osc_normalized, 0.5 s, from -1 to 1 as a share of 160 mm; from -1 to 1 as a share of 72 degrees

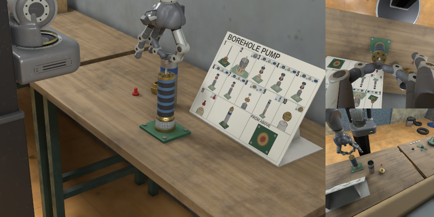R 392 -180 246, 0 0 -100, -11 99 0, 15, tips 0 -23 158, 30 95 176, 0 16 161, -30 99 175. Base. Camera -523 -1358 806, 55 71 -44, 80 -60 2

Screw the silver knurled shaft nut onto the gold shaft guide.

[0.005, 0.005, -0.071, 0.000, 0.000, 0.000, 1.00, 0.000, 0.000, 0.000, 0.000, 0.000, 0.000, 0.000, 0.000, 0.000, 0.000, 0.000, 0.000, 0.000, 0.000, 0.000]
